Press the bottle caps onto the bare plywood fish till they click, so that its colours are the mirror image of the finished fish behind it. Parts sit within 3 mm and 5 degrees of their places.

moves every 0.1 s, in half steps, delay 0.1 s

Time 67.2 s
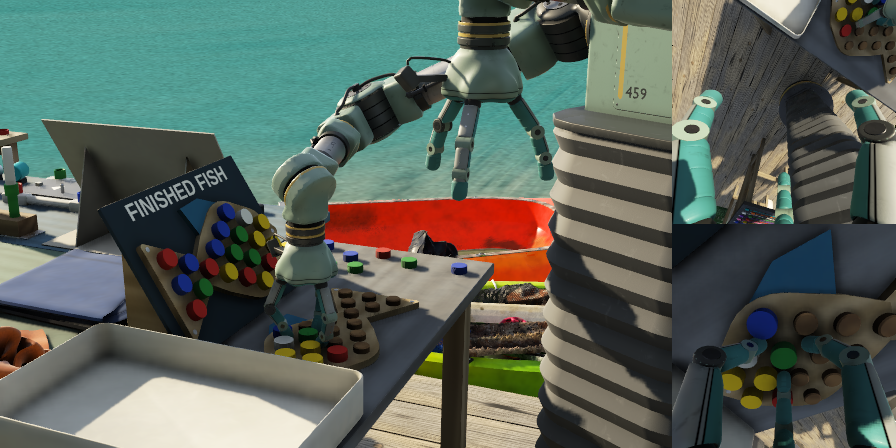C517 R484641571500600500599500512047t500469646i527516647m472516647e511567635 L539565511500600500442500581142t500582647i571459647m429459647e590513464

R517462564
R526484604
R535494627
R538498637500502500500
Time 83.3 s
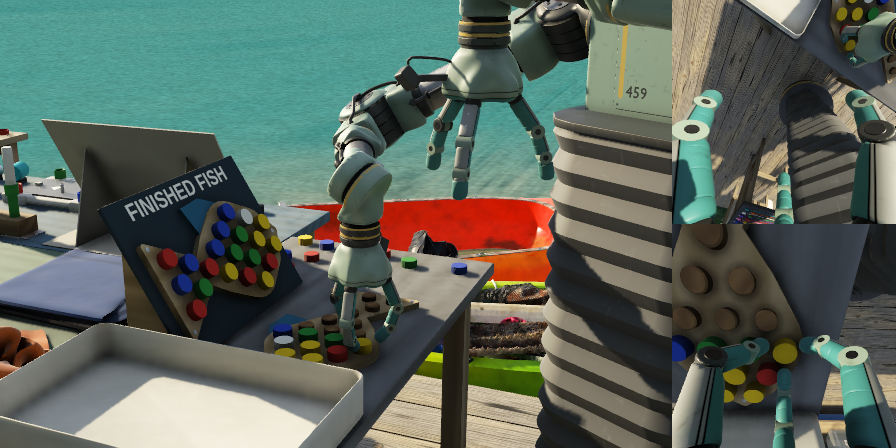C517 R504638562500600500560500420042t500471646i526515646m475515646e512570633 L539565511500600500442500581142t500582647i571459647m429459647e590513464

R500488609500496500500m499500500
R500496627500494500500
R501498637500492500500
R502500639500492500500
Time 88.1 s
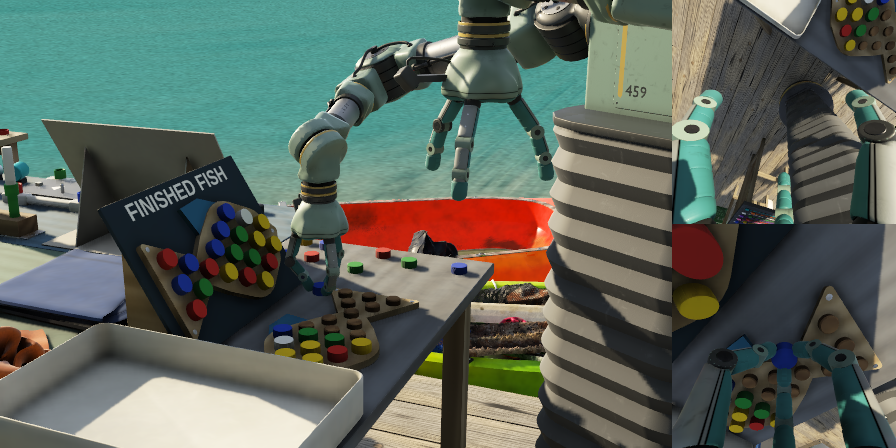C517 R487637599500600500600500495023t500482646i516510646m482511646e517559657 L539565511500600500442500581142t500582647i571459647m429459647e590513464

R476504394500470502500
R484502433500480500500
R494500468
hold
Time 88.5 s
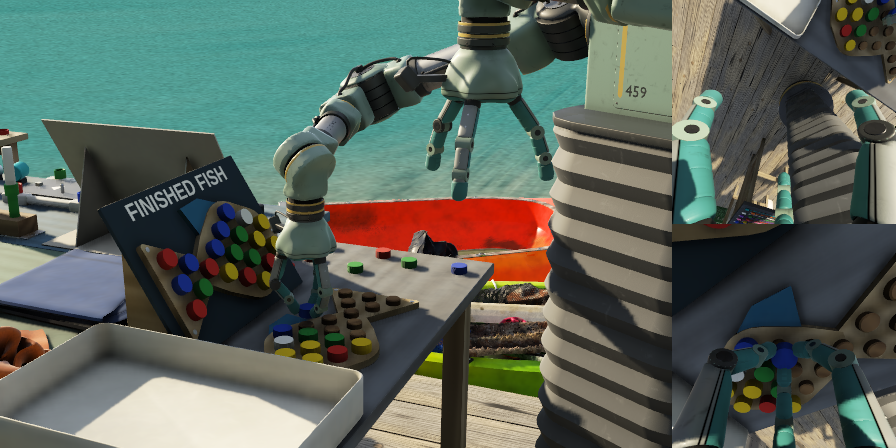C517 R483638582500600501599500512023t500482646i516510646m482511646e512563644 L539565511500600500442500581142t500582647i571459647m429459647e590513464

hold
hold
hold
hold
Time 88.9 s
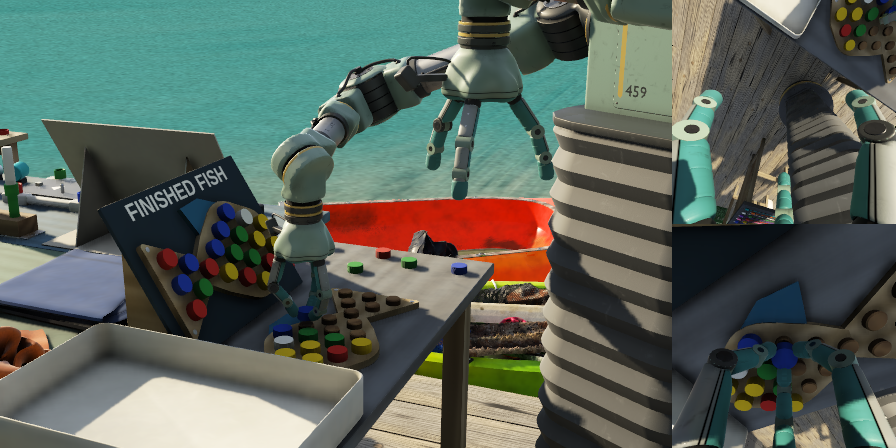C517 R483638582500600500599500512023t500482646i516510646m482511646e512563645 L539565512500600500442500581142t500582647i571459647m429459647e590513464

R502508500
R500520500
R500530500
R500534500
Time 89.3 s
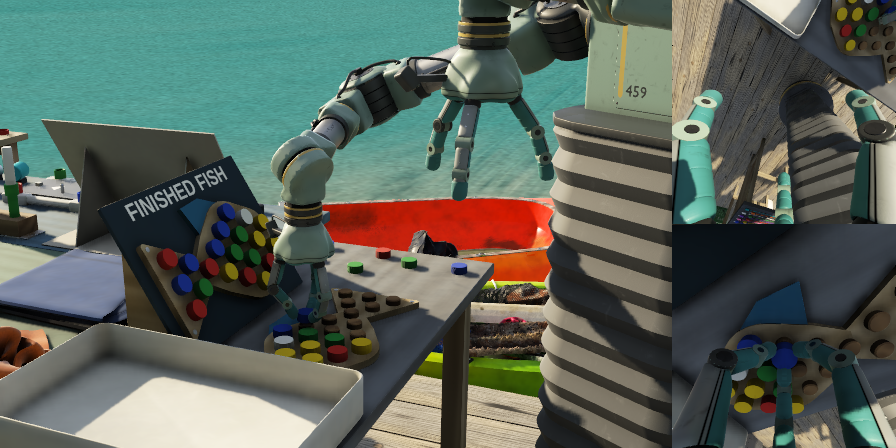C517 R483640582500600500599500512023t500482646i516510646m482511646e513564644 L539565511500600500442500581142t500582647i571459647m429459647e590513464

R502536500
R502536500
R504534500
hold
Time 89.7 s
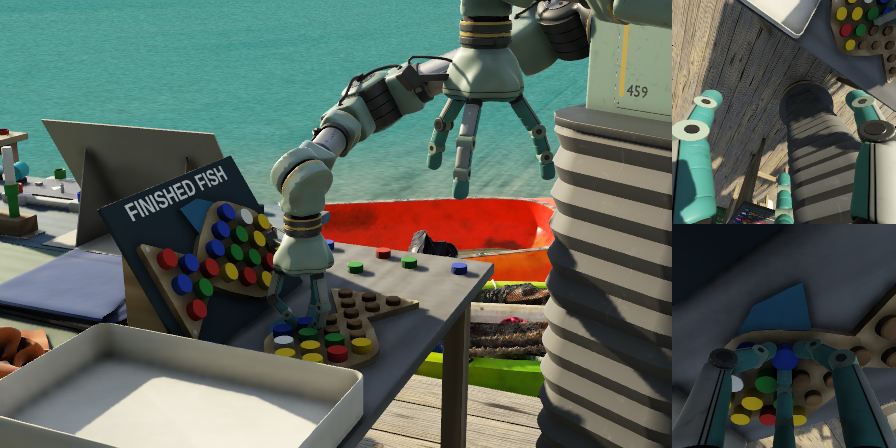C517 R482644582499600500599501512022t500482645i517510645m483511645e513566643 L539565512500600500442500581142t500582647i571459647m429459647e590513464

R502530500
hold
hold
R504512502t500516492i477486487m521487488
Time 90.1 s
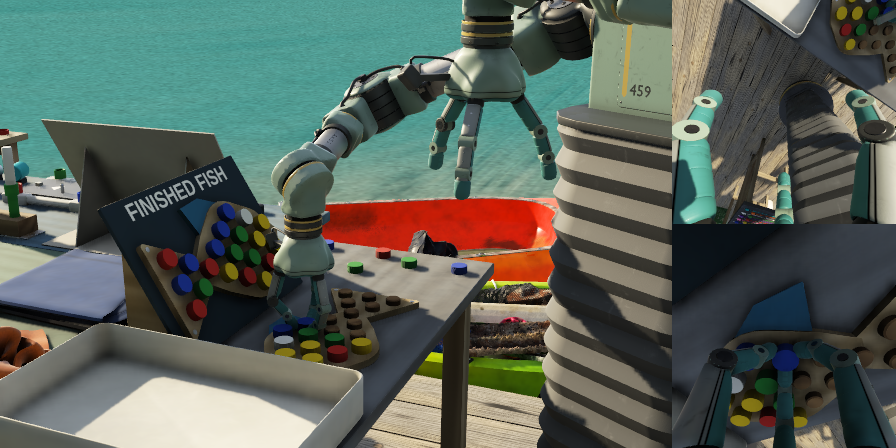C517 R482644582499600500599501512022t500483645i517511645m483512645e513566642 L539565511500600500442500581142t500582647i571459647m429459647e590513464

R504496502t500505498i492495497m508495497
R504492502t500499500i500500501m500500501
R502492500t500498500i501501500m499501500
R504492500t500497500i502501500m498501500
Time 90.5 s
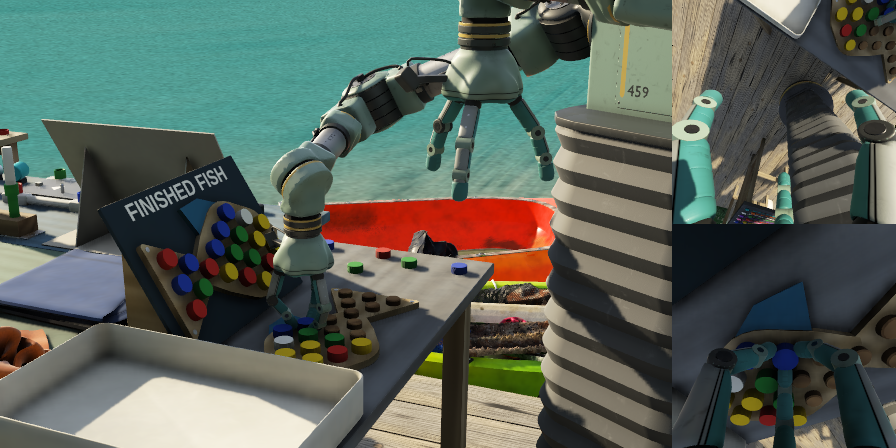C517 R482643582500600500599500512027t500481645i519512646m481513646e513565643 L538566511500600500442500581142t500582647i571459647m429459647e590513464

R504486500t500496500i503501499m497501499
R504468500t500492501i507503500m493502500
R505452506t500492501
R514456535t500494501i504502501m496501501
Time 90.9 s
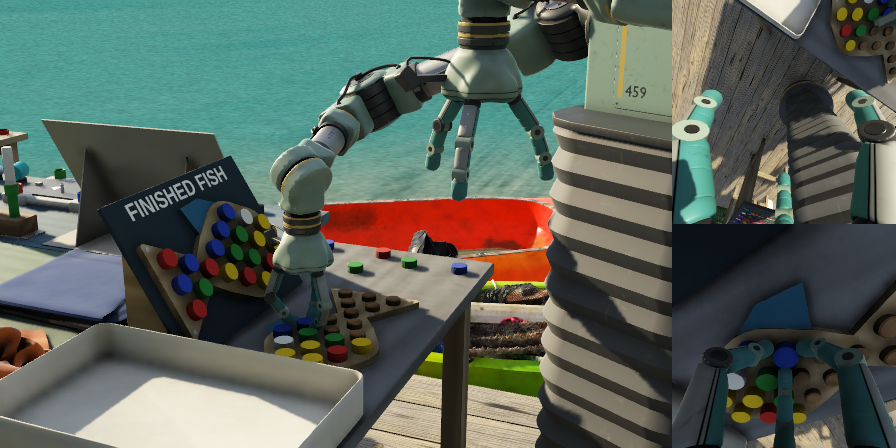C517 R482641582500600500599500512037t500475646i523514646m477514645e513563644 L539565511500600500442500581142t500582647i571459647m429459647e590513464

R524470572500502500500
R536488609i501500501m499500501
R542496626t500499500
R546500636500502500500
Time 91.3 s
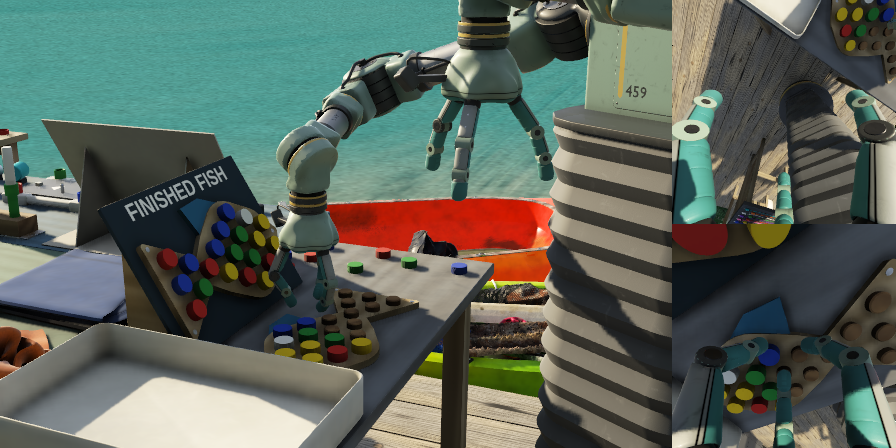C517 R486636595500600500599500512044t500471646i526516647m474515646e517558659 L538565511500600500442500581142t500582647i571459647m429459647e590513464

R544500636
R544502636500502500500
R543504634500502500500
R543506634
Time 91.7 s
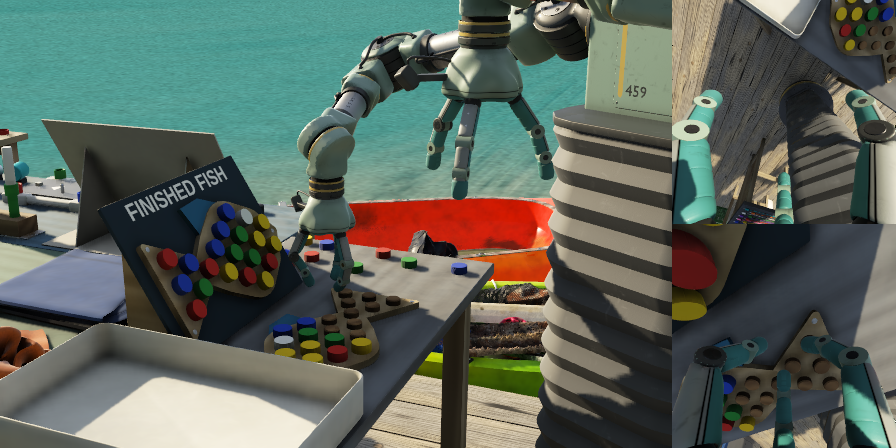C517 R493637618499600500599501511045t500470646i526516647m473515647e527547676 L539565512500600500442500581142t500582647i571459647m429459647e590513464

R543508634500502500500
R544508636500502500500
R543510632
R537510617500502500500
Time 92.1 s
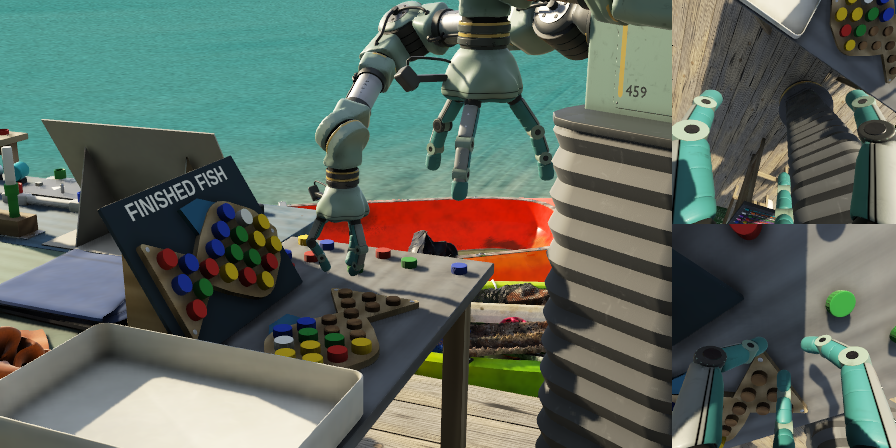C517 R500639642500600500600500509045t500470646i526516647m473515647e535533686 L539565511500600500442500581142t500582647i571459647m429459647e590513464

R530510591
R518506554
hold
hold
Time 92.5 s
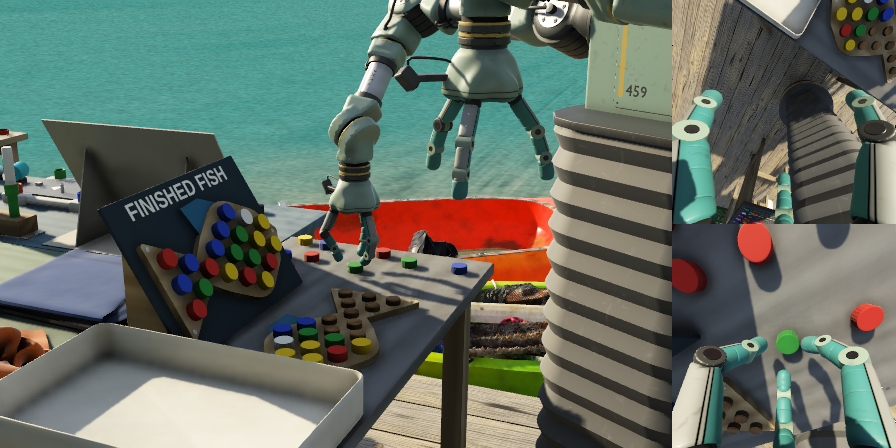C517 R504641657499600500600501509045t500470646i526516647m473515647e538527688 L539565511500600500442500581142t500582647i571459647m429459647e590513464

hold
R504514498t500504500i496497500m504498500
R504528498i495497500
R504530500t500504500i495497500m505497500
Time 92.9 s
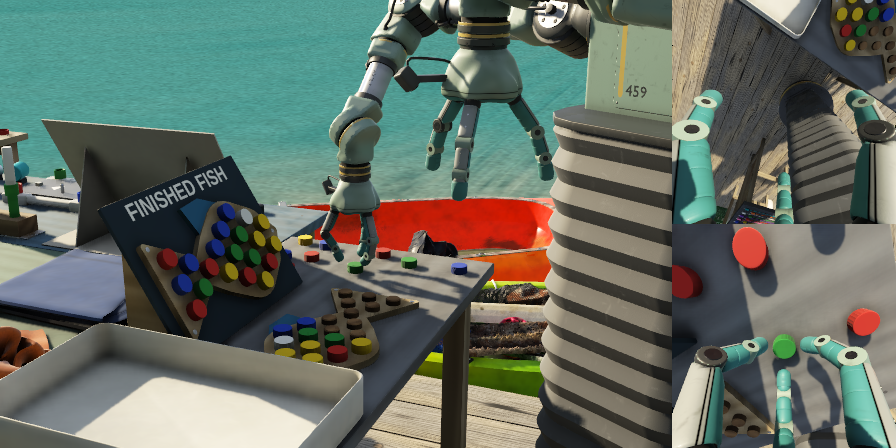C517 R505643657500600500600500509039t500473646i524514647m476514647e537529687 L539565511500600500442500581142t500582647i571459647m429459647e590513464

R502518500502500500500t500504500i495497500m505497500
Rt500504500i495497500m505497500
Rt500504500i495497500m505497500
R502496500t500504501i495497500m505497500
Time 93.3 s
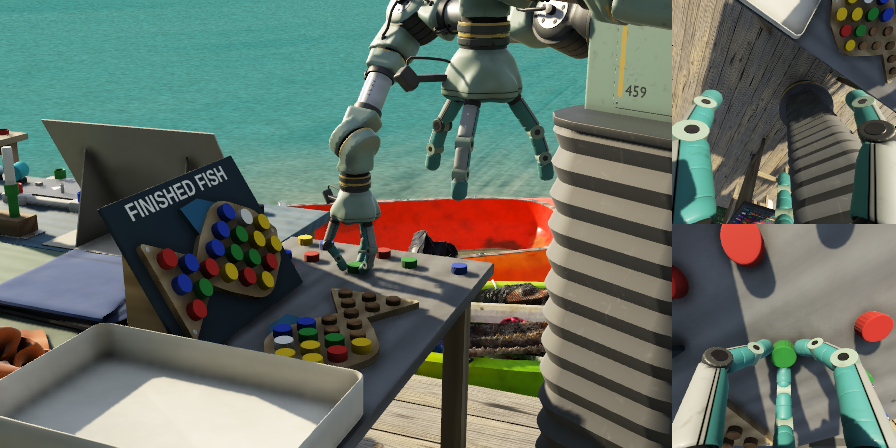C517 R505646657500600501600500509028t500477646i519511647m481511647e536531687 L539565511500600500442500581142t500582647i571459647m429459647e590513464

R502492500t500501500i498499499m502499499
R502472500t500509496i487493493m513493493
R501452494t500518490i476486484m523487485
R495448460t500524486i470483478m529483479
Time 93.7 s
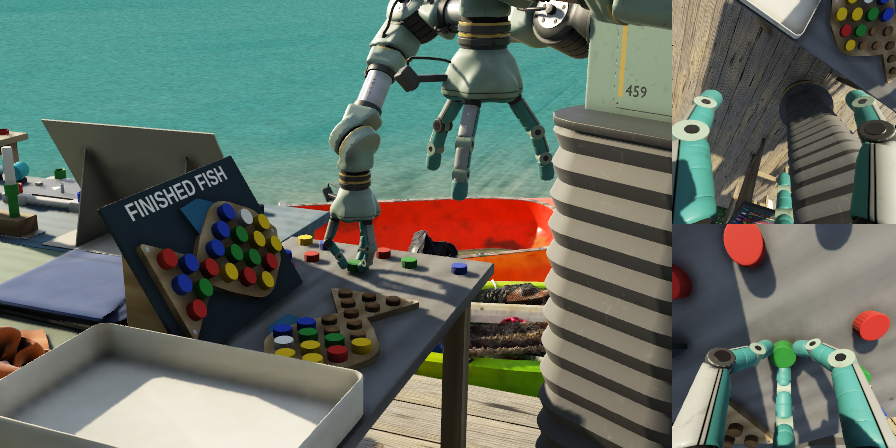C517 R504642657500600501600500509024t500479646i517509646m483510646e537529687 L539565511500600500442500581142t500582647i571459647m429459647e590513464

R491462421t500523487i471484479
R487478383t500522488i471484480m528483481
R483486367500498500500
R482488359
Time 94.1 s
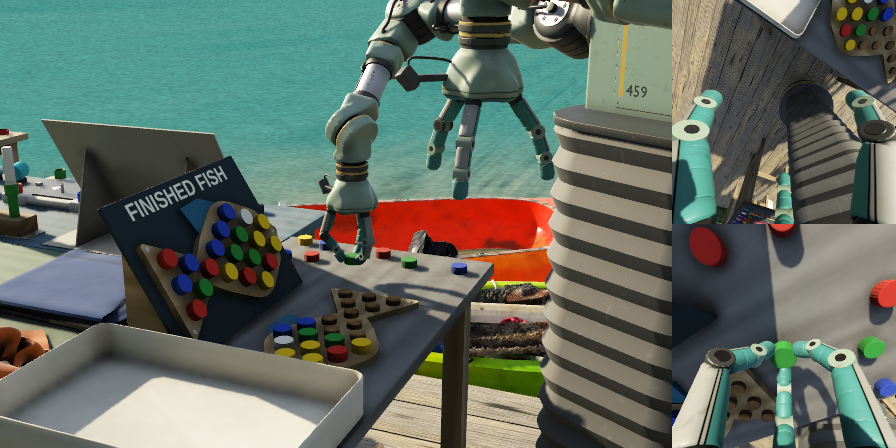C517 R502637640500600501600500509023t500480645i516510646m483510646e534534685 L539565511500600500442500581142t500582647i571459647m429459647e590513464

R482490359
R482492359500498500500
R482494361e444586418
R482496359500498500500e441576406
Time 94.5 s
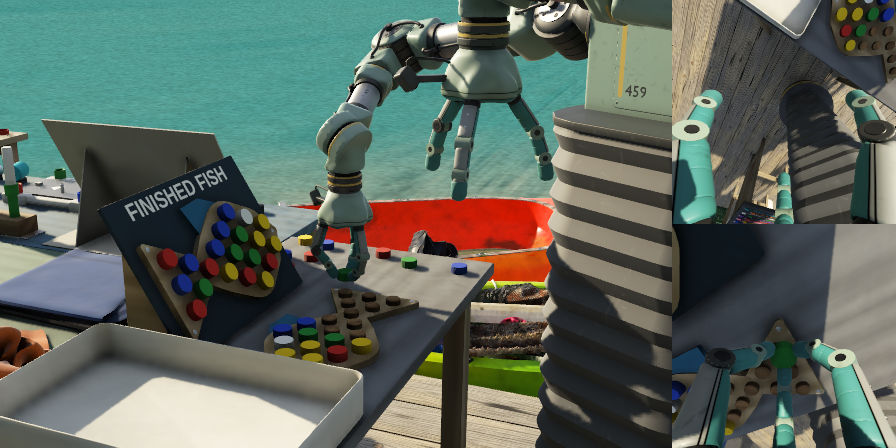C517 R498637616500600501599500510023t500480645i516510646m483510646e526550675 L539565511500600500442500581142t500582647i571459647m429459647e590513464

R482496359
R482498359500498502500
R482500363
R486506375500498502500
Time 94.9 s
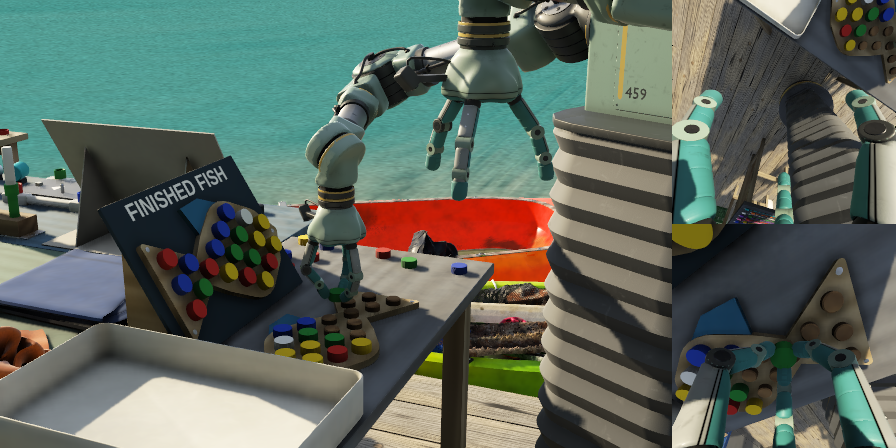C517 R495637592500600501599500511023t500480645i516510646m483510646e517561656 L539565511500600500442500581142t500582647i571459647m429459647e590513464

R488506393
R494504432500498500500
R498500468
R501498494
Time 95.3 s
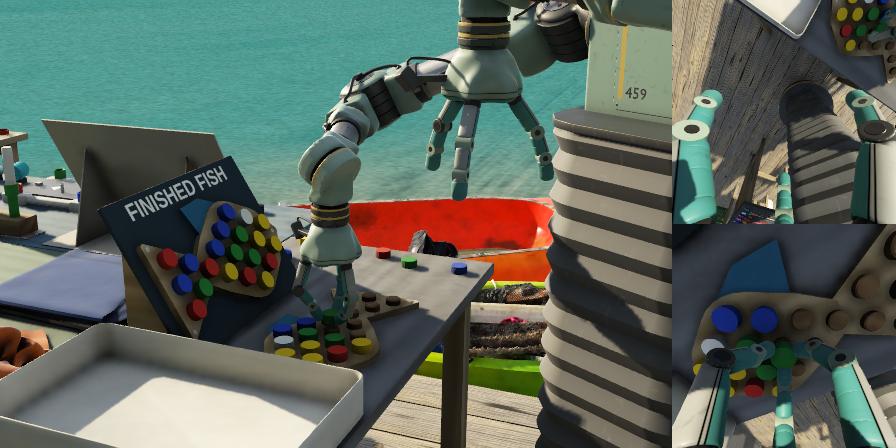C517 R493638577500600501599500512023t500480645i516510646m483510646e513565644 L539565511500600500442500581142t500582647i571459647m429459647e590513464

hold
hold
R504508502
R504518502
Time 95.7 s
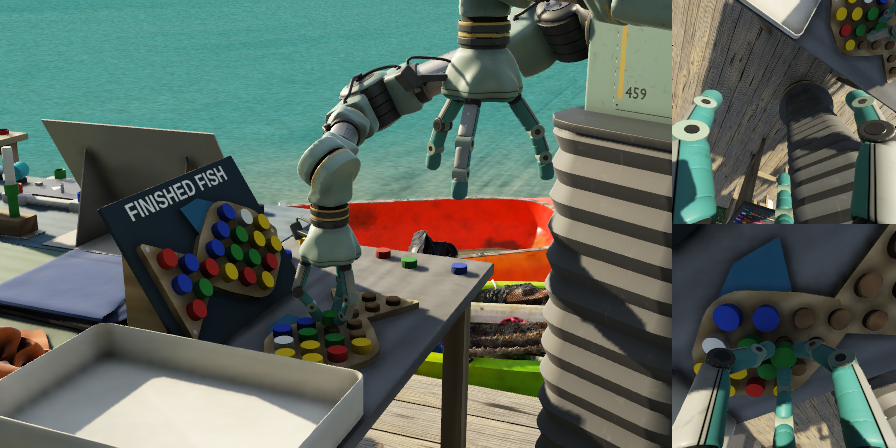C517 R493638578500600501599500512023t500480645i516510646m483510646e513565643 L539565512500600500442500581142t500582647i571459647m429459647e590513464

R504530502
R504534500
R504538500
R504536502
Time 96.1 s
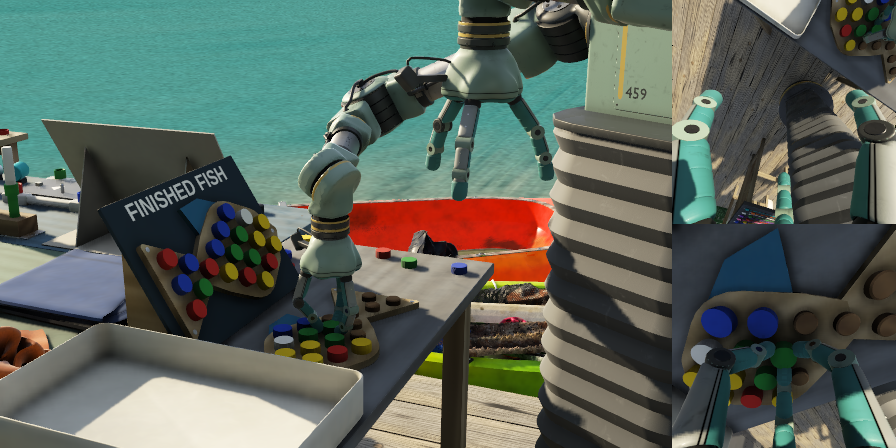C517 R493643578500600501599500512023t500481645i516510646m484510646e514568643 L539565511500600500442500581142t500582647i571459647m429459647e590513464

R504534502
hold
hold
hold
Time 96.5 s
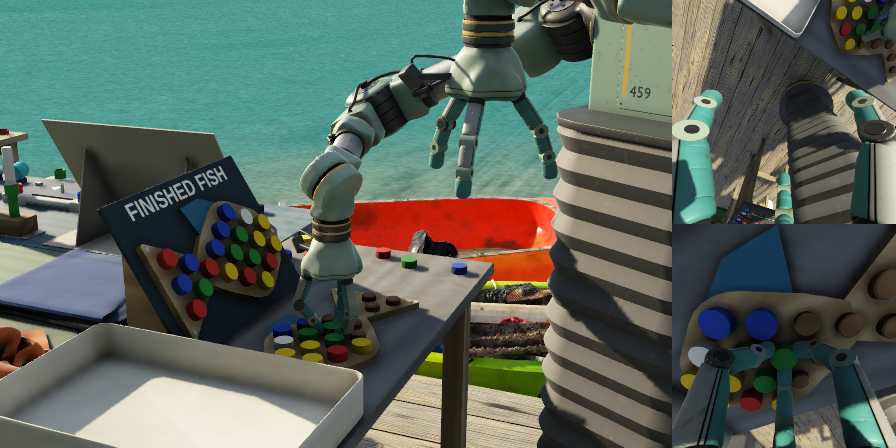C517 R493644577499600500599501512023t500480645i517510645m484510645e514569642 L540565512500600500442500581142t500582647i571459647m429459647e590513464

hold
R504512504t500516492i477487487m521487487
R504498504t500505498i492495497m508495497
R504494502t500499500i500500501m500500501
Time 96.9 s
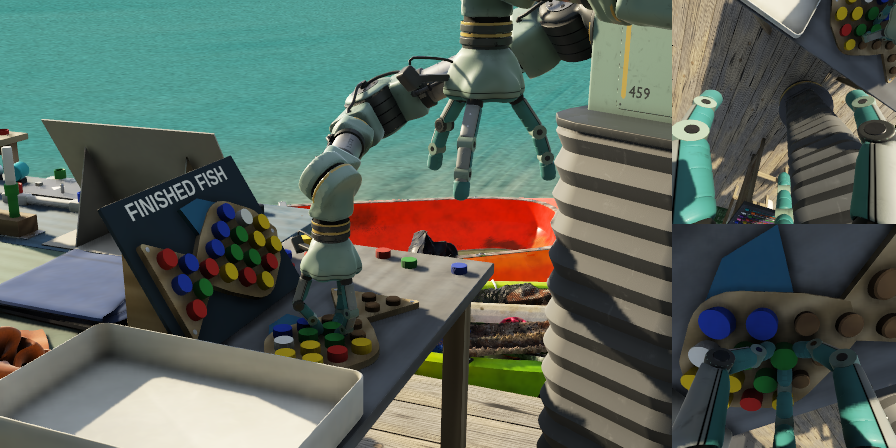C517 R493644578500600500599500512024t500480645i517510645m484510645e514568642 L539565511500600500442500581142t500582647i571459647m429459647e590513464

R502492502500500500500t500498500i501501500m499501500
R504492502t500497500i502501500m498501500
R504486502t500496500i503501499m497501499
R504468502t500494501i507504500m493503500
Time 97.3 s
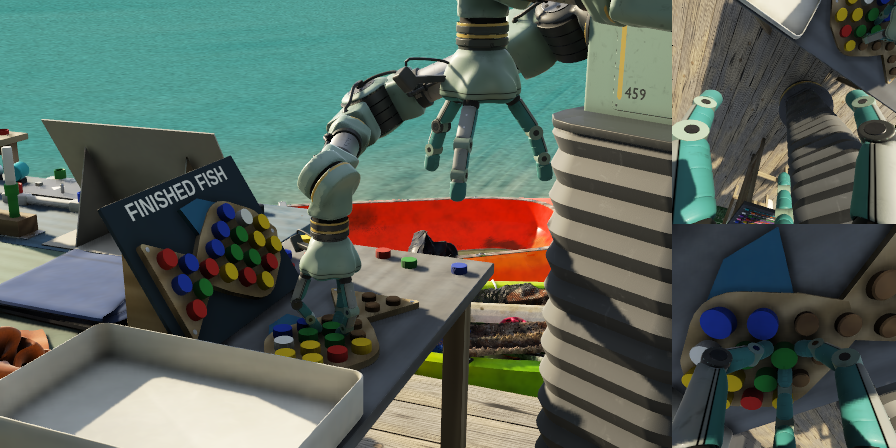C517 R493643578500600501599500512030t500476645i520511646m481512646e514568643 L538565511500600500442500581142t500582647i571459647m429459647e590513464

R503452506t500495501m493503500
R504456536t500496501m495502501
R506472572500498500500t500497501i502501501m497501501
R510488610
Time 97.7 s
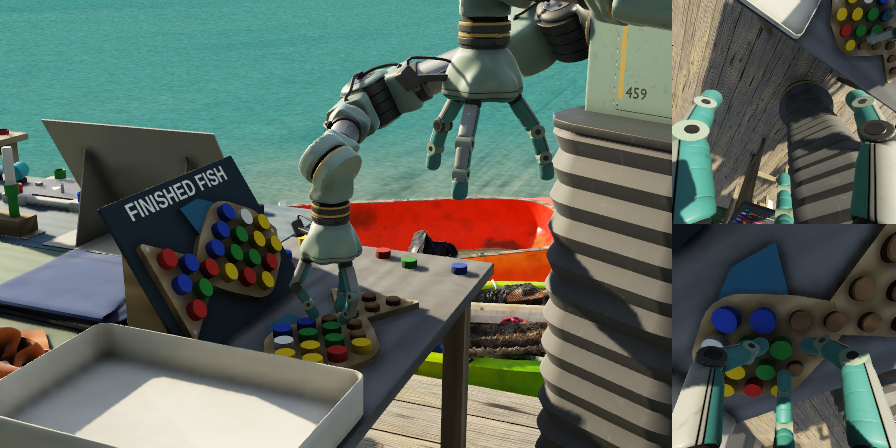C517 R493637583500600501599500512043t500471646i526515646m474515646e514563649 L539565511500600500442500581142t500582647i571459647m429459647e590513464

R514496627
R515498635500498500500
R518500637500496500500
R517500635
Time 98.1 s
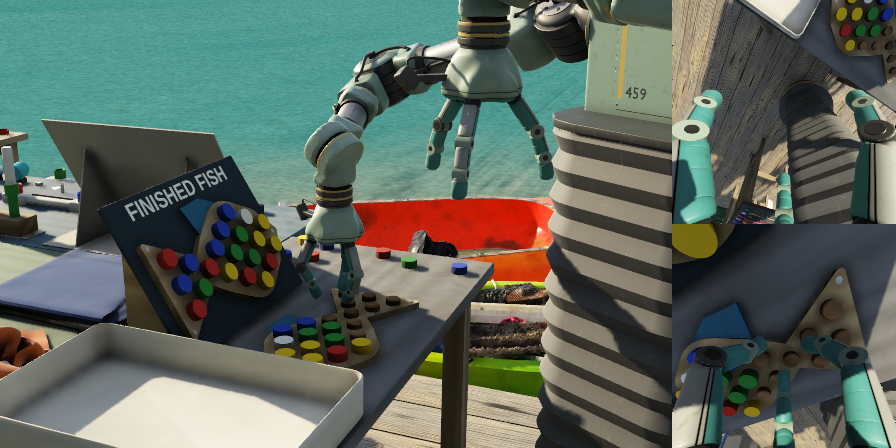C517 R495637605500600500599500514044t500470647i526515647m474515647e522555667 L539565512500600500442500581142t500582647i571459647m429459647e590513464

R515502635500496500500
R511502636
R506502638
R497504637500498500500
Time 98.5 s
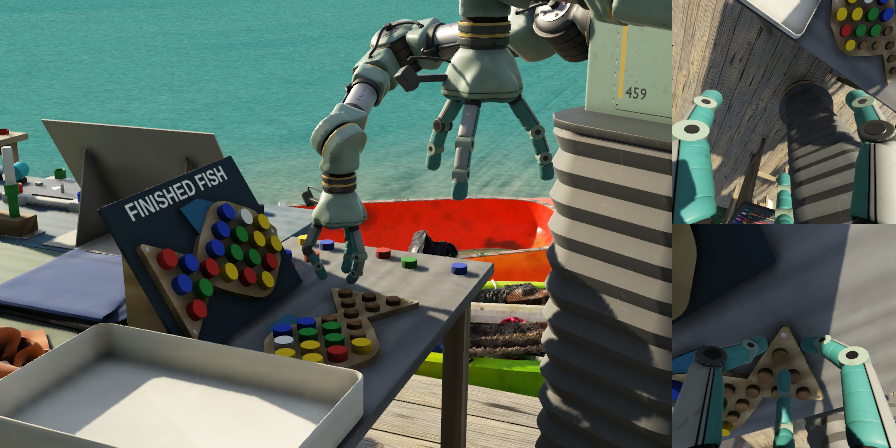C517 R497637629500600500599500516044t500470647i526515647m474515647e530543680 L539565511500600500442500581142t500582647i571459647m429459647e590513464

R489504636
R479506635500496500500
R469504632
R458506630500496500500
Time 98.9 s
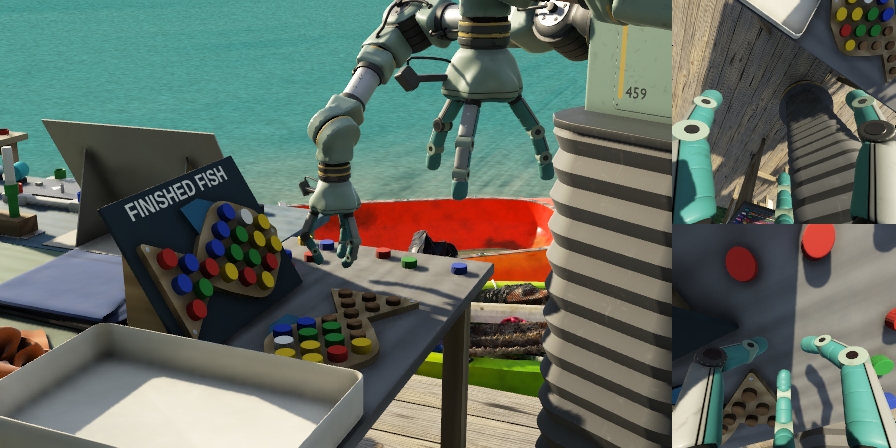C517 R493639652500600500598500517044t500470647i526515647m474515647e535533686 L539565512500600500442500581142t500582647i571459647m429459647e590513464

R451508622
R453508604
R461508581500498502500
R475504547
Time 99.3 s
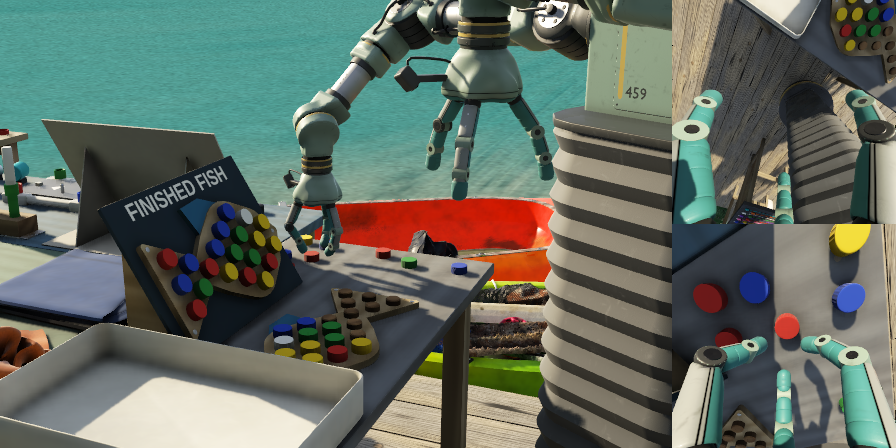C517 R485641671500600499598500518044t500470647i526515647m474515647e535533686 L539565512500600500442500581142t500582647i571459647m429459647e590513464

hold
hold
hold
R504512498t500504500i496498500m504498500
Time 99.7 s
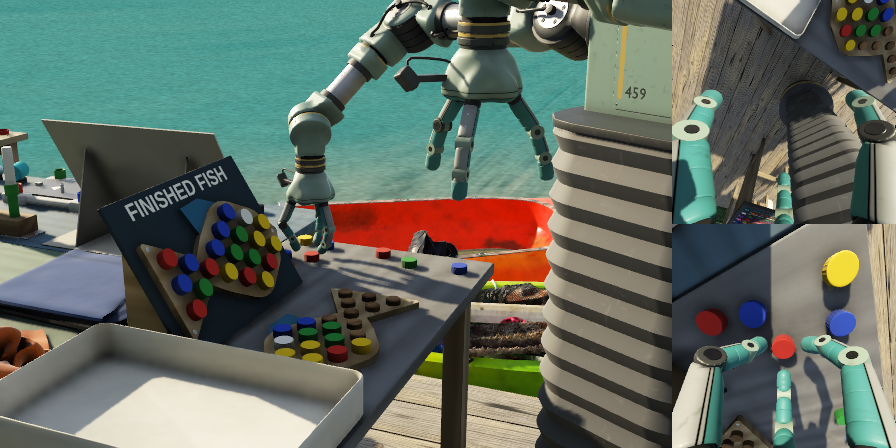C517 R483641674499600500598501519044t500470647i526515647m474515647e535534686 L539565511500600500442500581142t500582647i571459647m429459647e590513464

R502526498t500505500i495497500
R502528498t500505500m504497500
R502516498t500505500i495497500m504497500
Rt500505500i495497500m504497500
